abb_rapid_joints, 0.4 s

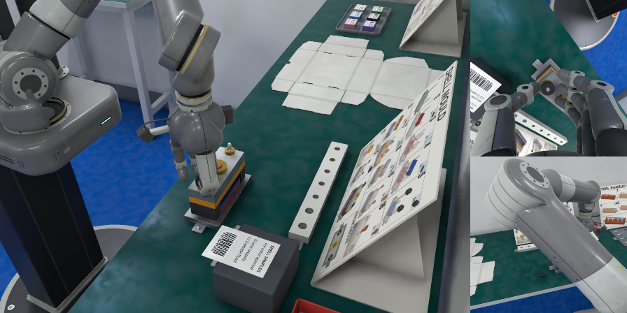R joints -65 48 -87 120 27 87 152, 481 10 112, -6 5 -100, -73 68 8, 31, tips 0 -28 176, 30 25 178, 0 26 178, -30 24 178. Torso joints 668. Camera 870 -525 670, -40 68 -61, 88 47 -5
MoveAbsJ [-64.9,47.6,-86.7,119.9,27.0,86.5,151.7], vmax, fine, tool0;
g_MoveTo 31.0;
Set_thumb [0.0,-28.4,175.6];
Set_index [30.3,24.7,177.8];
Set_middle [0.0,25.9,178.0];
Set_ring [-30.3,24.3,177.7];
Set_torso [667.6];

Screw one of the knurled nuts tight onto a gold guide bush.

MoveAbsJ [-64.0,39.2,-79.8,118.6,19.8,78.0,126.7], vmax, fine, tool0;
g_MoveTo 22.0;
Set_thumb [0.0,-24.0,175.5];
Set_index [30.3,20.1,178.0];
Set_middle [0.0,20.7,178.0];
Set_ring [-30.3,19.8,178.2];
